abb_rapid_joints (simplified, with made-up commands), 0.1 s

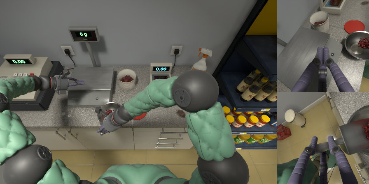R joints -34 26 28 112 72 16 50, 338 195 1036, -2 61 -80, 100 7 3, 29. L joints 33 31 8 84 49 60 71, 606 339 1111, 45 -72 -53, -74 -63 22, 2. Torso joints 321. Camera 48 3 1783, 59 0 -81, -1 -100 0
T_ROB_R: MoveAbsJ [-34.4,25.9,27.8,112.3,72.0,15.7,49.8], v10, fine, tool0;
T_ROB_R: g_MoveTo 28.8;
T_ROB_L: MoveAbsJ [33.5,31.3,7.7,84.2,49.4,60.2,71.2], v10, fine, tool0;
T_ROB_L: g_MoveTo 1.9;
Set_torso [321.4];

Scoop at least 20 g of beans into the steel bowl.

T_ROB_R: MoveAbsJ [-34.4,30.9,20.7,112.3,70.7,17.9,64.1], v300, fine, tool0;
T_ROB_R: g_MoveTo 0.3;
T_ROB_L: g_MoveTo 0.0;
